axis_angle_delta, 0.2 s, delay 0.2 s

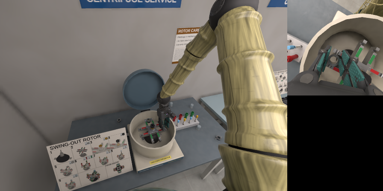R 588 -320 171, -20 -4 -98, -19 98 0, 34. Base. Camera 133 -26 855, 75 -23 -62, -29 -96 0

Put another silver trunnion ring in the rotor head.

position: -0.1 -0.1 -0.2; rotation: 0.24 -0.97 -0.08 0.1; gripper: 5.2
